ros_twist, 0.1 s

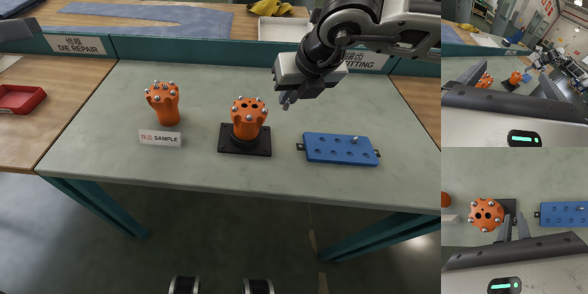R 478 -133 165, 39 4 -92, 12 -99 1, 13. L 411 293 330, 57 -82 -7, -78 -56 27, 110. Base. Camera 115 3 450, 61 2 -79, 4 -100 0

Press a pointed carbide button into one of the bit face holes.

right_twist: {linear: {x: 0.040, y: 0.186, z: 0.033}, angular: {x: 0.03, y: 0.02, z: 0.10}}
right_gripper: {position: 0.011}
left_twist: {linear: {x: 0.000, y: 0.000, z: 0.000}, angular: {x: 0.00, y: 0.00, z: 0.00}}
left_gripper: {position: 0.110}
cmd_vel: {linear: {x: 0.000, y: 0.000}, angular: {z: 0.00}}
